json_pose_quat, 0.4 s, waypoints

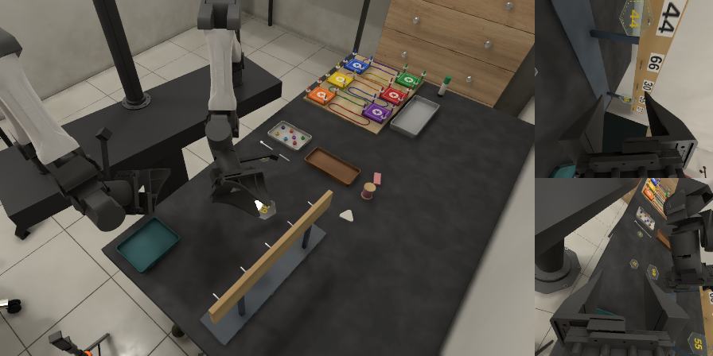R 298 -109 901, -4 82 -57, 79 37 48, 69. L 532 29 881, 90 -30 -32, 37 13 92, 69. Camera 891 -282 1547, -48 43 -76, 65 76 2
{"right": {"position": [0.298, -0.109, 0.901], "rotation": [0.218, -0.384, -0.799, -0.407], "gripper": 0.069}, "left": {"position": [0.532, 0.029, 0.881], "rotation": [0.514, 0.596, 0.551, 0.280], "gripper": 0.069}}

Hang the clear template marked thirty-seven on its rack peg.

{"right": {"position": [0.311, -0.073, 0.885], "rotation": [0.082, -0.257, -0.898, -0.347], "gripper": 0.066}, "left": {"position": [0.505, 0.122, 0.890], "rotation": [0.524, 0.436, 0.690, 0.244]}}
